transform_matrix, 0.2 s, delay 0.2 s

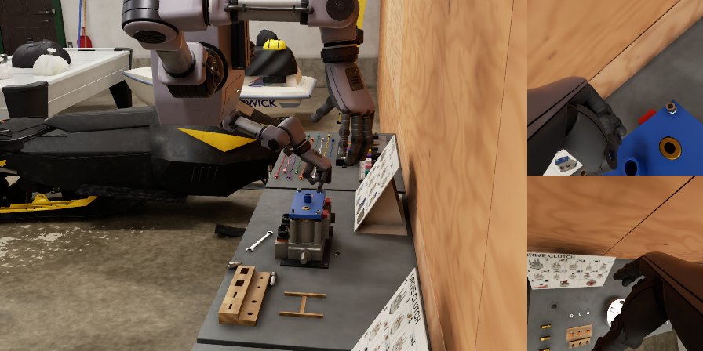R 377 -456 1452, -40 23 -89, 71 -54 -46, 96, tips 15 -12 123, 26 105 124, 5 106 125, -16 106 122, -40 102 103. L 278 375 1030, -1 2 -100, -100 7 1, 0, tips 21 -44 81, 20 -47 125, 5 -43 74, -11 -40 66, -27 -38 60. Base. Camera 427 -1519 1753, -16 93 -33, 99 17 -2
right matrix: 0.584 0.708 -0.397 0.377 0.811 -0.538 0.232 -0.456 -0.049 -0.458 -0.888 1.452; gripper: 0.096; thumb: 0.015 -0.012 0.123; index: 0.026 0.105 0.124; middle: 0.005 0.106 0.125; ring: -0.016 0.106 0.122; little: -0.040 0.102 0.103
left matrix: -0.068 -0.998 -0.011 0.278 -0.998 0.068 0.016 0.375 -0.016 0.012 -1.000 1.030; gripper: 0.000; thumb: 0.021 -0.044 0.081; index: 0.020 -0.047 0.125; middle: 0.005 -0.043 0.074; ring: -0.011 -0.040 0.066; little: -0.027 -0.038 0.060
base: 0.000 0.000 0.000

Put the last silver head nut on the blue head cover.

right matrix: 0.584 0.708 -0.398 0.377 0.811 -0.538 0.232 -0.456 -0.050 -0.457 -0.888 1.452
left matrix: 0.068 -0.997 -0.029 0.291 -0.997 -0.068 0.029 0.373 -0.031 0.027 -0.999 1.020; thumb: 0.021 -0.044 0.080; index: 0.021 -0.047 0.125; middle: 0.005 -0.043 0.075; little: -0.027 -0.038 0.061
